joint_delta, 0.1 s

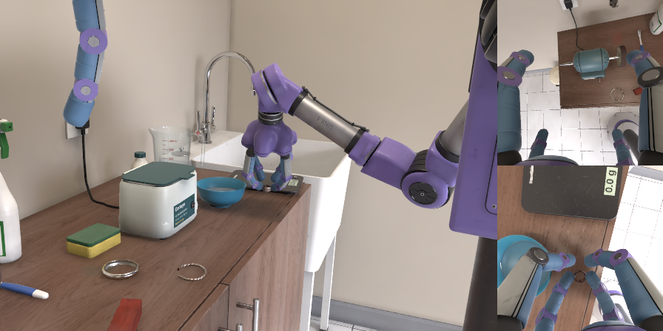R joints 18 26 102 129 147 -37, 567 -487 74, 12 -32 -94, -89 39 -25, 31, tips 0 -25 177, 23 0 176, 2 26 177, -26 -2 177. L joints 21 120 133 -105 84 -28, 471 415 425, 49 18 -85, 64 -74 21, 195, tips 0 110 179, 110 0 179, 0 -110 179, -110 0 179. Camera 95 673 442, 40 -88 -26, -90 -43 5

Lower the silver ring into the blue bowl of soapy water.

R536496495454557409498t500499501i501500500m498498499r502502499
